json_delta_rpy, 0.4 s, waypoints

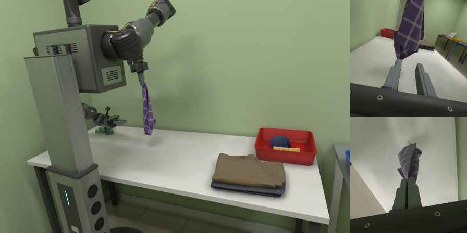R 422 -48 406, 0 -8 -100, 100 0 0, 2. L 411 139 149, 3 -100 0, -100 -3 0, 27. Base. Camera -743 -928 636, 83 48 -30, 48 -87 -8

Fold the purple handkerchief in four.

{"right": {"position": {"x": 1.7, "y": 3.1, "z": 0.6}, "rotation": {"roll": -0.1, "pitch": 0.1, "yaw": 14.4}, "grip": 0.00}, "left": {"position": {"x": 2.1, "y": -9.8, "z": 0.5}}, "base": {"forward": 0.1, "left": 0.0, "turn_left": -0.1}}
